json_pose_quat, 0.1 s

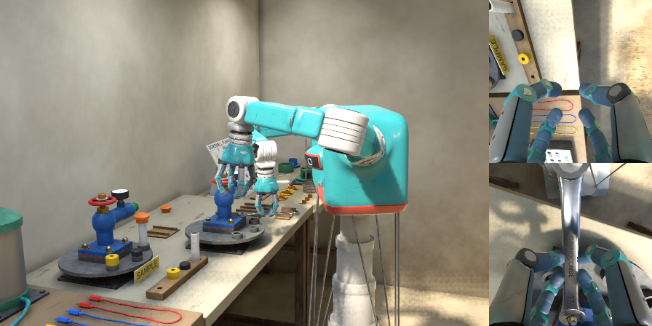R 292 -44 96, -2 -1 -100, 74 67 -2, 19, tips 0 -16 122, 17 0 121, 0 17 121, -16 0 122. L 387 379 275, 14 0 -99, -94 -31 -13, 31, tips 0 22 123, 22 0 123, 0 -23 123, -23 0 123. Base. Camera 335 1714 605, 2 -98 -19, -100 -1 -2
{"right": {"position": [0.292, -0.044, 0.096], "rotation": [0.008, -0.403, -0.915, 0.008], "gripper": 0.019, "thumb": [0.000, -0.016, 0.122], "index": [0.017, 0.000, 0.121], "middle": [0.000, 0.017, 0.121], "ring": [-0.016, 0.000, 0.122]}, "left": {"position": [0.387, 0.379, 0.275], "rotation": [0.040, -0.806, 0.588, -0.056], "gripper": 0.031, "thumb": [0.000, 0.022, 0.123], "index": [0.022, 0.000, 0.123], "middle": [0.000, -0.023, 0.123], "ring": [-0.023, 0.000, 0.123]}, "base": [0.000, 0.000, 0.000]}

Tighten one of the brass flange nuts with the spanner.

{"right": {"position": [0.294, -0.030, 0.097], "rotation": [0.010, -0.470, -0.883, 0.003], "gripper": 0.004, "thumb": [0.001, 0.018, 0.092], "index": [-0.026, -0.001, 0.077], "middle": [0.002, -0.026, 0.073], "ring": [0.027, -0.001, 0.073]}}
